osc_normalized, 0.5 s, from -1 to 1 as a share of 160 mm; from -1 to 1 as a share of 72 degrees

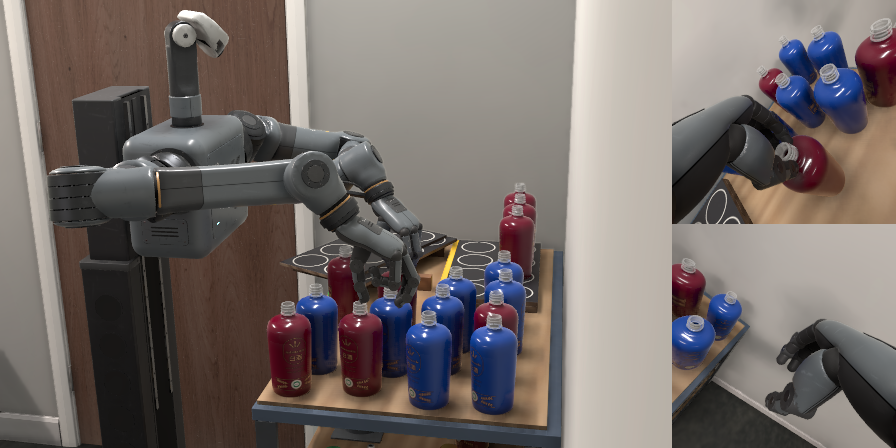R 522 -409 275, 0 0 -100, 100 0 0, 40, tips 17 18 124, 26 75 125, 6 75 124, -13 40 67. L 481 2 179, -1 0 -100, -86 51 0, 17, tips 17 -29 123, 25 -65 124, 6 -62 124, -13 -40 63. Base. Camera 755 -1728 803, -22 93 -29, 98 22 -3

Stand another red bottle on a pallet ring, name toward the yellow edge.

[0.000, 0.000, 0.000, 0.000, 0.000, 0.000, 0.16, 0.000, 0.000, 0.000, 0.000, 0.000, 0.000, 0.000, 0.000, 0.000, 0.000, 0.000, 0.000, 0.004, 0.000, 0.148, 0.000, 0.000, 0.000, 0.96, 0.007, -0.065, -0.030, -0.001, 0.034, -0.016, 0.000, 0.031, -0.014, -0.001, 0.000, -0.025, 0.000, 0.000, 0.000]
